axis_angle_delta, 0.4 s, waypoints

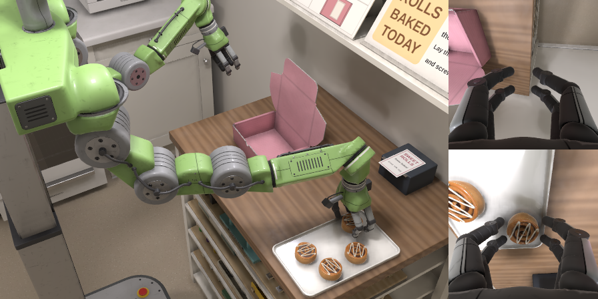R 657 -380 889, 12 0 -99, 3 100 0, 62, tips 18 -39 147, 18 39 147, -18 39 146, -18 -39 146. L 630 290 1032, 34 -20 -92, 3 98 -21, 30, tips 19 23 146, 18 -23 147, -18 -23 146, -18 23 147. Base. Camera -59 -1092 1973, 33 69 -65, 89 -45 -3

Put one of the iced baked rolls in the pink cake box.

right position: 0.0 0.0 -0.1; rotation: -0.99 -0.10 -0.08 0.1; gripper: 3.7; thumb: 0.0 1.2 0.0; index: 0.0 -1.3 0.0; middle: 0.0 -1.4 0.0; ring: 0.0 1.4 0.0
left position: 0.0 0.0 0.0; thumb: 0.0 0.0 0.0; index: 0.0 0.0 0.0; middle: 0.0 0.1 0.0; ring: 0.0 -0.1 -0.1
base: 0.1 0.0 0.0
